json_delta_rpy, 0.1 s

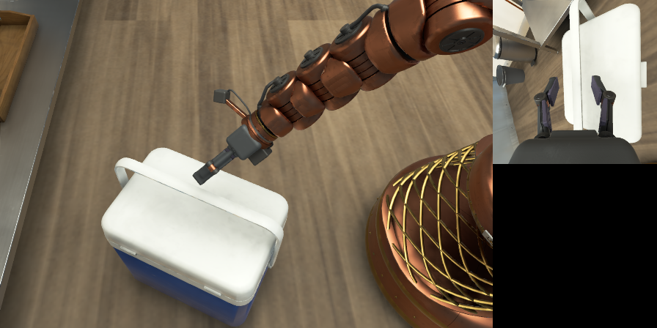R 739 -46 473, 69 15 -71, -40 -73 -55, 58. Camera 732 374 1112, -9 -56 -82, -100 8 5

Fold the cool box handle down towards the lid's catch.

{"arm": {"position": {"x": 1.0, "y": 2.4, "z": -4.6}, "rotation": {"roll": 0.0, "pitch": -0.3, "yaw": 0.0}}}
